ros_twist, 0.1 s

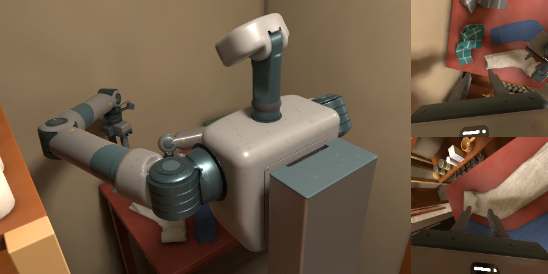R 479 72 63, -42 25 -87, 75 -45 -49, 50. L 730 143 211, 0 0 -100, -93 -37 0, 52. Base. Camera -480 497 980, 74 -45 -50, -56 -83 -7

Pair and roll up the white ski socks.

right_twist: {linear: {x: -0.021, y: 0.011, z: 0.045}, angular: {x: -0.24, y: -0.47, z: 0.00}}
right_gripper: {position: 0.064}
left_twist: {linear: {x: 0.000, y: 0.000, z: 0.000}, angular: {x: 0.00, y: 0.00, z: 0.00}}
left_gripper: {position: 0.052}
cmd_vel: {linear: {x: 0.000, y: 0.000}, angular: {z: 0.00}}
